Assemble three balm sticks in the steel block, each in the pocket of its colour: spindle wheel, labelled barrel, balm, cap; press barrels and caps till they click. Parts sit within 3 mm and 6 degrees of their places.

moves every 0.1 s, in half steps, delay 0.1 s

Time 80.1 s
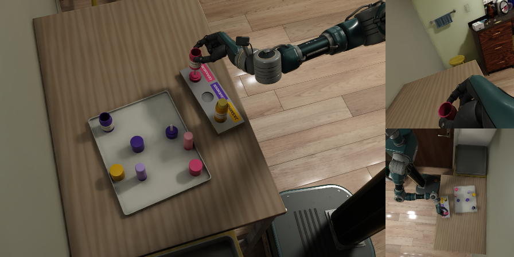C562 R508732433413550500500500600015t515526624i515569625m506545564r490542558l478541552e626703436

R501500498500502500500
R502500496
hold
R503506497
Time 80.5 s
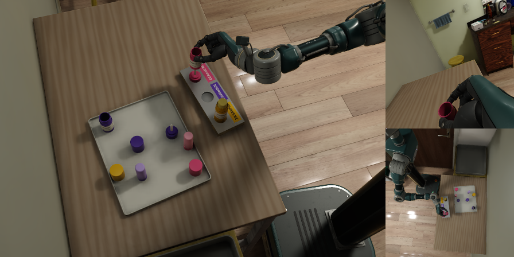C562 R508733434413550501501500600015t515526624i515569625m506545564r490542558l478541552e626703436

R503516497e509512482
R503524497e514518471
R502528494e510514476
R502530496e505510483
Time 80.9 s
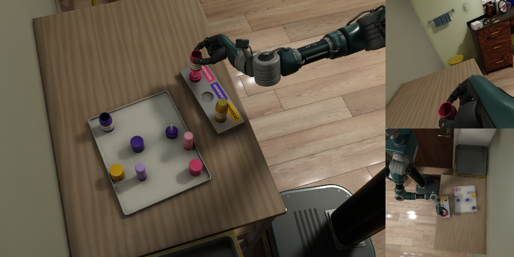C562 R508736434414550501501500600015t515526624i515569625m506545564r490542558l478541552e627705432

R501530498e505512476
R501524498e509514473
R503516499e507512479
R503512499e505506489
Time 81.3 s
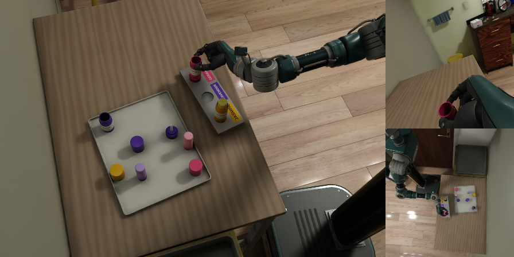C562 R508742433413550501501500600015t515526624i515569625m506545564r490542558l478541552e628708427

R503510499e502502494
R501506498e501500498
hold
R501500498500498500500
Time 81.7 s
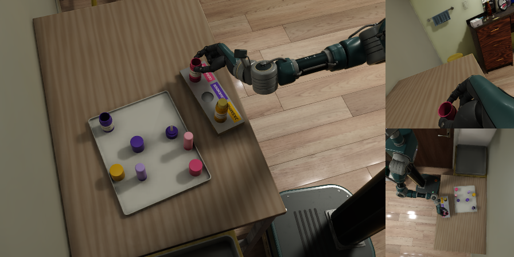C562 R508745433413550501501500600015t516526624i515569625m506545564r490542558l478541552e629709425

hold
R503500499500500500500
Rt500511498i501489498m500500501
R501500498t501522493i503478493r500500501l500499501
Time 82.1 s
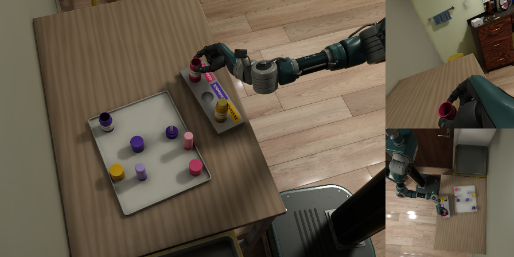C562 R508745433413550501500500600015t516526624i515569625m506545564r490542558l478541552e629709425

R501502498t502534487i505467487r500501500
R501506498t503536485i506465485m500500499r500501499l500500499
R503512497
R504520495m500500498r499501498
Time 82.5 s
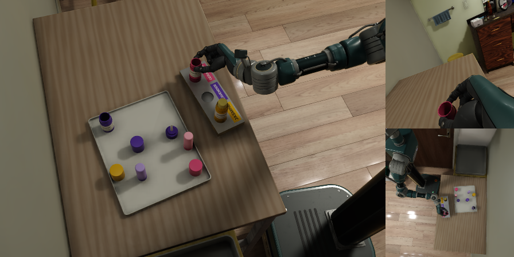C562 R508745433413550501501500600013t516527624i516567625m506545565r490542558l478541553e629709425

R504530495e505512476
R505536493l500501499e507514468
R506538492e505512472
R505536493
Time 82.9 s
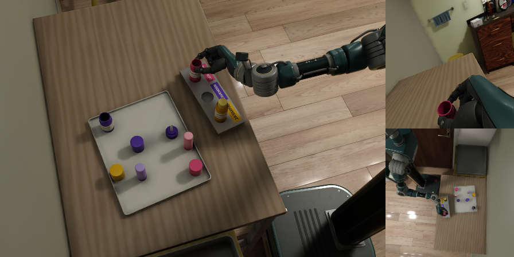C562 R509747433413549501501499600013t519528624i516567625m506545563r489543556l478542551e630711421

R506536492
R505532493
R505526493
R502516494
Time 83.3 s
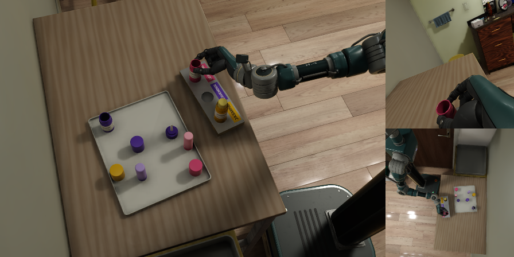C562 R508748433412548501501498600013t521528624i517568625m506545563r489543556l478542551e630711420

R502506496
R502504496
hold
hold
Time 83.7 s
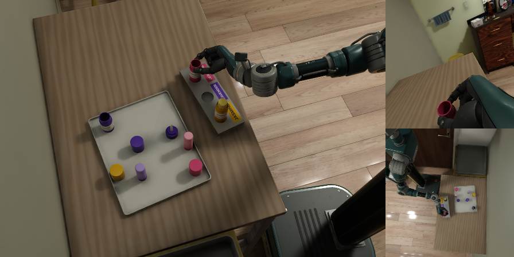C562 R508747433413549501501499600013t519528624i515567625m506545563r489543556l478542551e630711420

R503504497t501527490i504473490
R503498497t500510498i501490498
Rt500499500i501500500
Rt500499500i500501500
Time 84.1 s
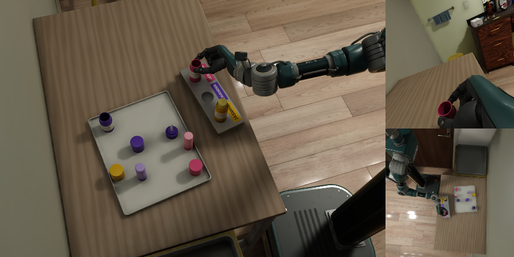C562 R508747433413550501501499600014t518527624i515568625m506545563r489543556l478542551e630711420

Rt500499500i500502500
R501498498t500499500i500502500
Rt499494500i500505500m500500502r500499501l500499501
Rt498491500i500509500m500499506r500500503l501498504
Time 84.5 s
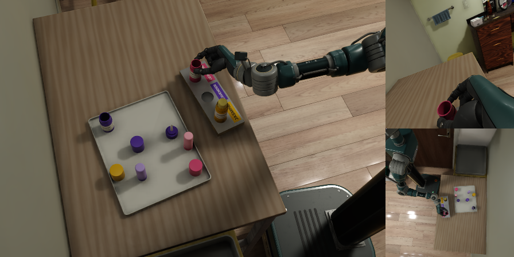C562 R508747433414550501501500600018t518525625i515571625m506545563r489543556l478542551e630711420

Rt498493500i500506500m500500506r500499505l501499503
Rt498497500i500501500m500500506r501497505l501499505
R501498498m500500505r500498505
Ri500499500m500499504r500499504l500500503
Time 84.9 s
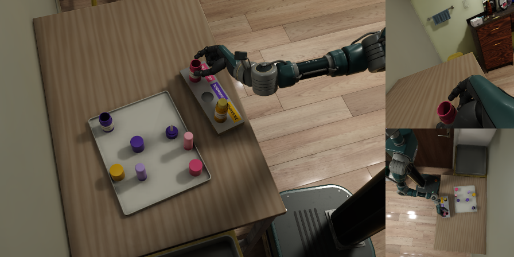C562 R508747433414550501501500600029t516517625i515578626m506544570r490541561l478540555e630711420

R501498498r500500502l500500502
R501498498m500500501r500500502
Rm500500501r500500502
hold
R502488496l501499501
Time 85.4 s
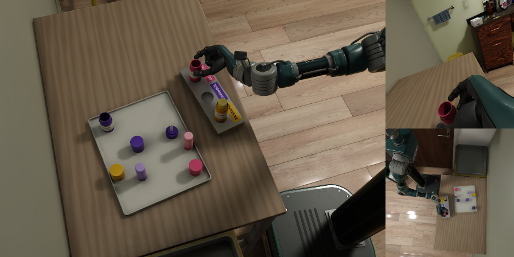C562 R508746433413550501501500600028t516517625i515577626m506543574r490540565l478540559e630711420

R502468490
R502454468e499498502
R503450436501498498500t499500500e494506489
R502458410500496496500e491514468
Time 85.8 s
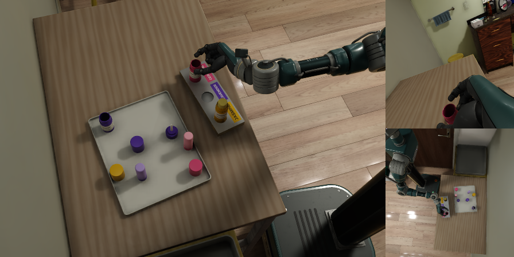C562 R508741430414550501501500600028t516517625i515577626m506543574r490540566l479539560e630711420

R502472395500496496500e489518454
R502480390502496496500e485518446
R505484389502494496500e484518444
R505486389500494496500e476514460
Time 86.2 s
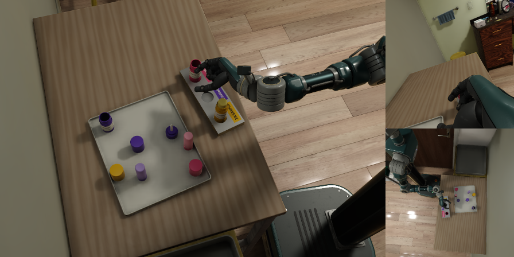C562 R508733406416554498497500600028t515517625i515577626m506543574r490540566l479539560e627716408

R504490391500494496500e463510474
R503504399500494496500e456504486
R503528408500496496500e455502494
R503544434e463500500
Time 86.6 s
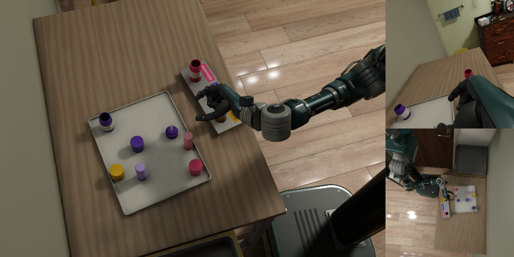C562 R509733385418556495494500600028t515517625i515577626m506543574r490540566l479539560e621717404

R503548467501498498500e483500499
R502534490
R503516497
hold
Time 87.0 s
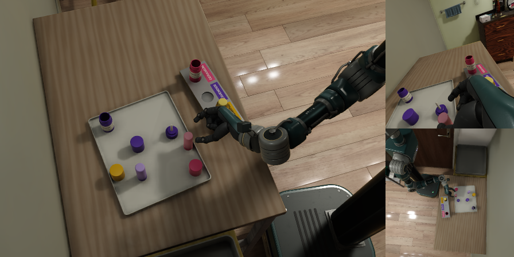C562 R509742376418557494493500600028t515517625i515577626m506543574r490540566l479539560e616717403

hold
hold
R486512498t500502500i500499500
R471528497t501510499i501491499m500500499r500500499l500500499
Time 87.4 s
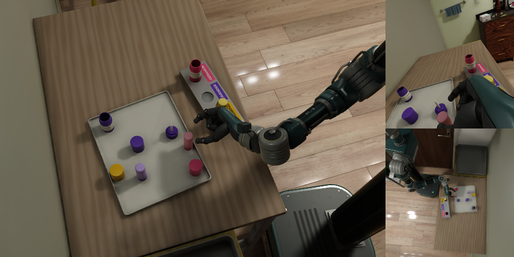C562 R509743376418558494492500600028t515517625i515577626m506543574r490540566l479539560e616717403

R474538496t500503500i500497500m500501500r500500499l500500501
R484538496t500507499i500494499l501500500
R494522498t500498500i500501500m500500501r500500501l500500501
R501506498t500498500i500501500
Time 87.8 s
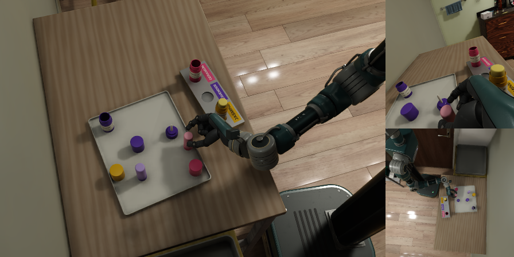C562 R503751376418558494493500600018t515524624i515571625m506544574r490540566l479539560e612717400

hold
hold
Rt500503500i500498500
Rt500505500i500496500
hold
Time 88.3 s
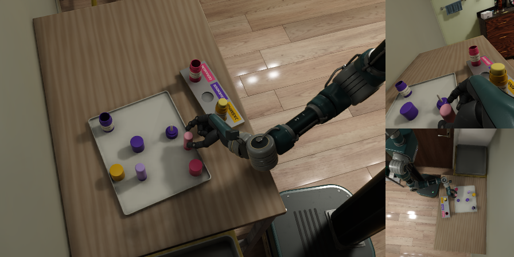C562 R503751376418558494492500600019t515523624i516571625m506543575r490540567l478539560e612717400

Rt500504500i500496500
Rt500504500i500496500
Rt500504500
Rt500504500i500496500
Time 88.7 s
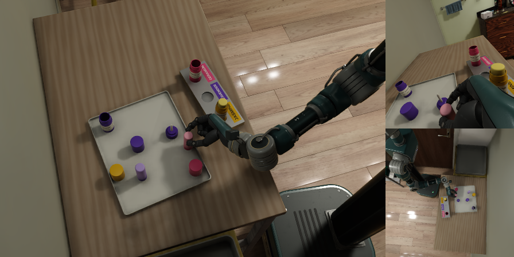C562 R503751376418558494492500600012t515528624i516567625m506543574r490540567l478539560e612717400

Rt500503499i500497499m500500499r500500499l501500499
Rt500508497i501491497m500500497r500500497l501500497
Rt501514496i502486496
R503494499t501515496i502486496m500500497r500500497l501500497
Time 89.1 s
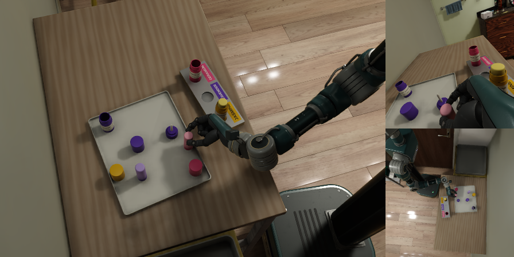C562 R503751376419558494492500600010t515529624i516565625m506544573r490540565l479539558e612717400

R502476501m500500497r500500497l501500497
R502456505m500500497r500500497e498498514
R505434526500502500500m500500497r500500497l500500498e501496529
R505422552500504500500m500500497r500500497l500500498e506492539
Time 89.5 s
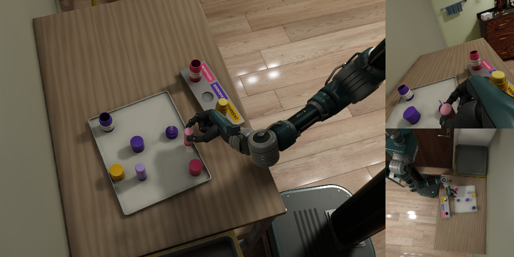C562 R503744377419558494493500600010t515530624i516565625m506544569r490540561l479539555e612717401

R507432577500506500500e512490548
R509448593500508500500m500500497r500501498l500501498e516486556
R510462602501510503500e517484559
R509472603501510503500e519480560
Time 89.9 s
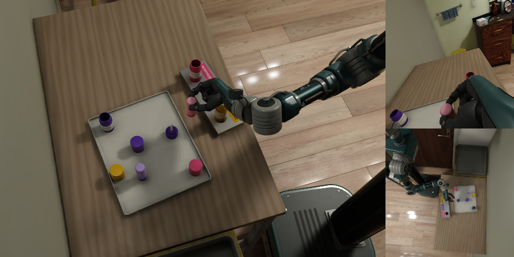C562 R505731395418558498498500600010t515530624i516565625m506544565r490540558l479540553e614715411

R508476605500510500500m500501498r499501499l500501499e519478558
R508476605500510500500e518476557
R510476602500510500500e516474554
R509480594500510500500t502514496r500501499l500501499e517474548
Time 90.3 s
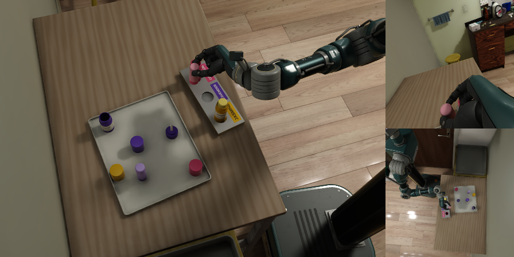C562 R507726419418557504505500600010t515530624i516565625m506545563r490541557l478541552e618710424

R507492572502508501500e514480534
R505506545
R502506520
R503502503500502500500
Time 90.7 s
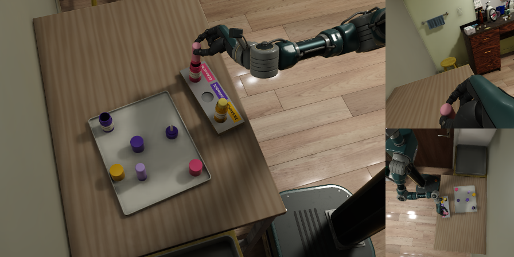C562 R508725433418557508509500600010t515530624i516565625m506545563r490542556l478542551e622706432

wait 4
R503500499
hold
hold
hold
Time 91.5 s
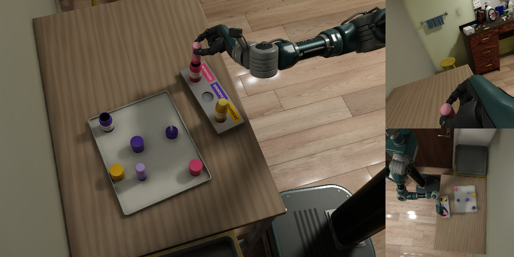C562 R508725434418557508510500600010t515530624i516565625m506545563r490542556l478542551e622706432

R502504496
R502508494
R502508496
R503508497
R503508499
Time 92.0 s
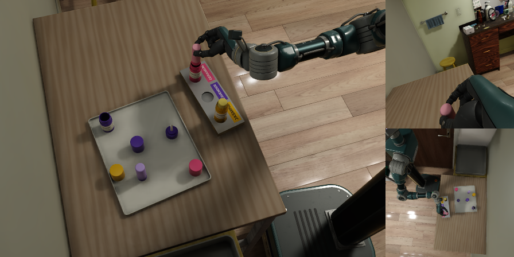C562 R508727433418557508510500599010t515530624i516565625m506545563r490542556l478542551e622707431

R503508499
R501508498
R501510498
R503508499
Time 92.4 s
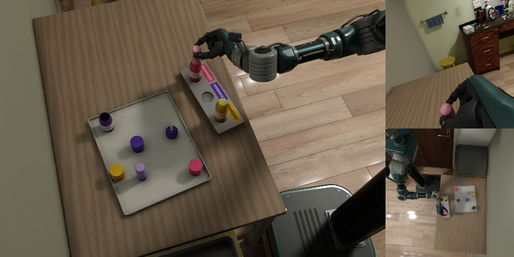C562 R508729433419557508510500600010t515530624i516565625m506545563r490542556l478542551e622707431

R503508499
hold
hold
hold
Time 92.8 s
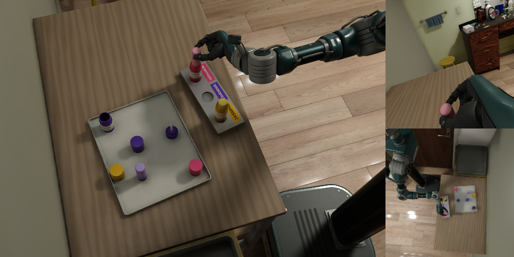C562 R508731433418557508510500600010t516530624i516565625m506545563r490542556l478542551e623707430

R502504496t502522492i503479493r500501500
R503510497t503526490i504475491
R503518499t503527490i504474490e501498503
R503524499e501498503
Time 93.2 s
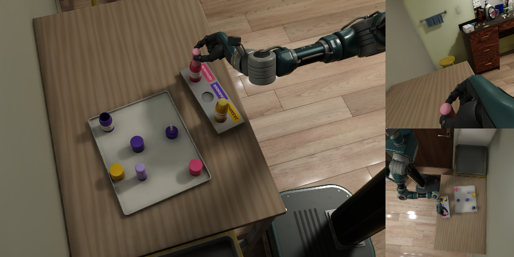C562 R508732433418557508510500600009t516531624i519565625m506545563r490543556l478542551e623707430

R501530498
R503534499
R503534499
R503534499
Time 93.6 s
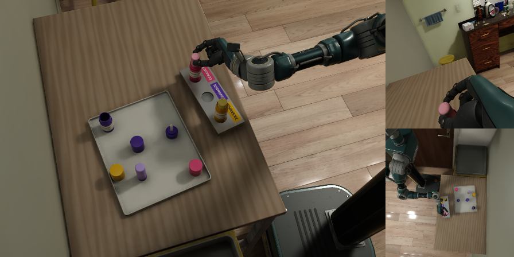C562 R508739433418557508510500600009t518530624i523564625m506545563r490543556l478542551e623708429

R501530498
R501524498
R501512498t502527490i497474489
hold
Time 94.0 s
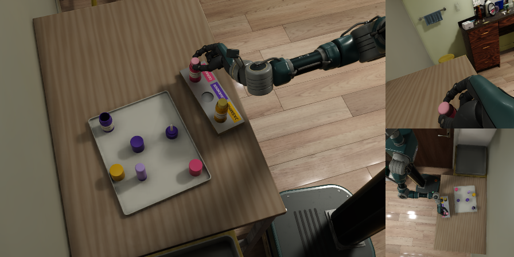C562 R508744433418557508510500600009t519531624i523565625m506545563r490543556l478542551e623709427

R500504500
R500500500e496496509
hold
R499500497
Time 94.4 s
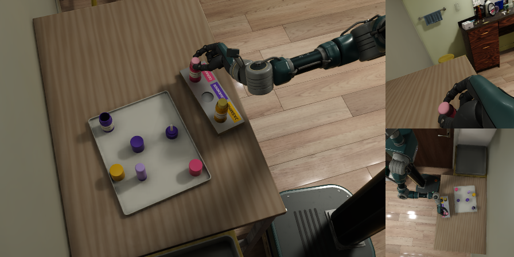C562 R508743433418557508510500600009t519531624i523565626m506545563r490543556l478542551e623709427

Rt502526489
hold
Rt502520493i497478491
R501498498t500507498i498493498
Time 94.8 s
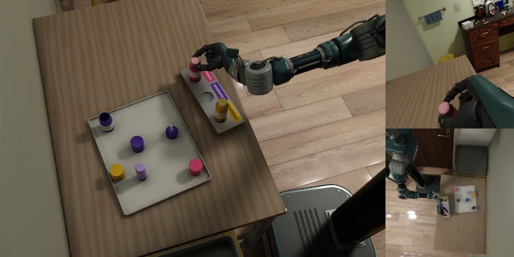C562 R508743433418557508510500600009t519531624i522565626m506545563r490543556l478542551e623709428

R501496498t500499500i501500500
Rt500499500i503501500
R501496498t500499500i501501500
Rt500498500i501502500
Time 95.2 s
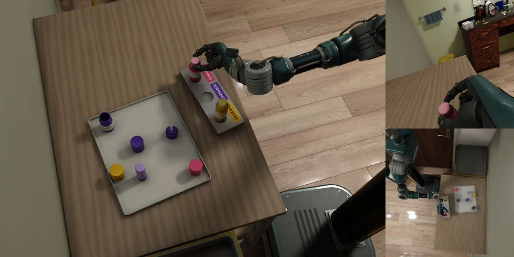C562 R508743433419557508510500600013t519528624i522567626m506545563r490543556l478542551e623709428

Rt499494500i500505500m500500502r500499501l500499501
Rt498493500i497506500m500499506r500498504
Rt497495500i495505500m500500506r500499503l501498505
R503496497t498496500i496504500m500500506r500499507l501499503
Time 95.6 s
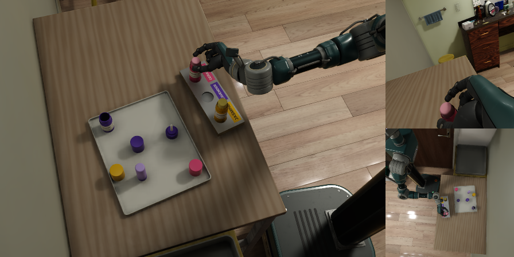C562 R508743433418557508510500600021t517522624i521572626m506544567r490541559l478541552e623708428

R503480493t498494501i496505500m500500505l501499506
R504462484500498500500t499495500m500499504
R509456458501496498500r500500502l500499504
R514460430501492498500m500500501e498506488
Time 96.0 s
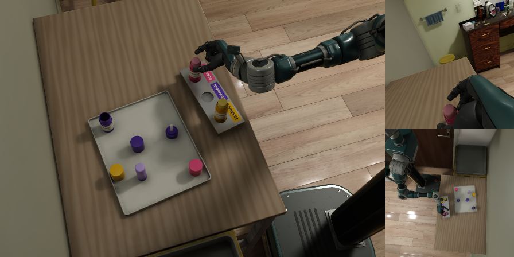C562 R508738431419558507509500600029t515517624i516578626m506543573r490540565l479539558e623708428

R514474408499490497500m500500501r500500501l500500501e497512477
R515488400499490497500e497516466
R517494397501490498500e495518459
R517494397502490496500e493518458
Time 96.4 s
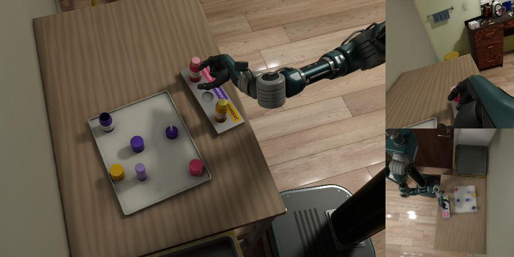C562 R511733408420560501501500600029t515516624i516578626m506543574r490540566l479539560e622712420

R516494398500490496500e492516456
R516496398499488497500e493516454
R516496398501488498500e494516452
R516496398501490498500e491514449
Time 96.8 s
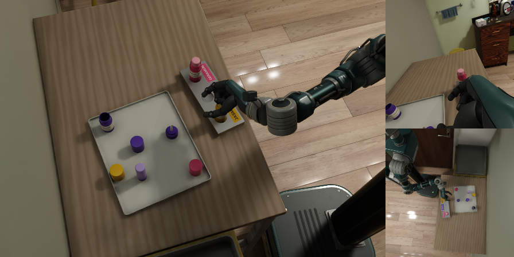C562 R514732388421562495494500600029t515516624i516578626m506543574r490540566l479539560e621715412

R516500398499490497500e486510451
R517510401500488496500e474506470
R514528415502490496500e475504477
R510546435501492498500e488504476
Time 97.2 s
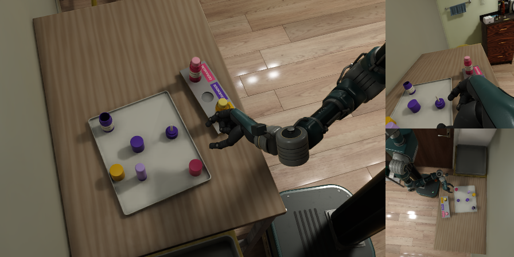C562 R517734366424564490486500599029t515516624i516578626m506543574r490540566l479539560e617717402

R508550460e501502483
R505540483
R504522495
R503508499
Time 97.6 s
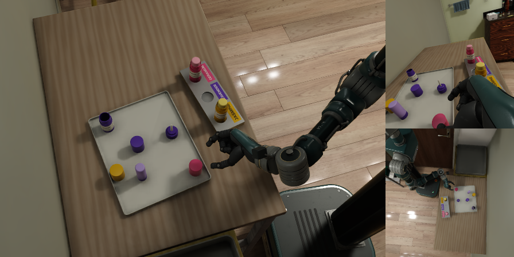C562 R518743359424564488484499599029t515516624i516578626m506543574r490540566l479539560e616718398

hold
hold
R486512497
R468528493
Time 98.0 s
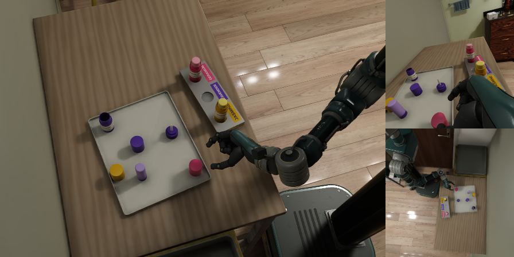C562 R518744359424564488484500599029t515516624i516578626m506543574r490540566l479539560e616718398

R458546491
R461556490
R476554495e476498490
R493542497
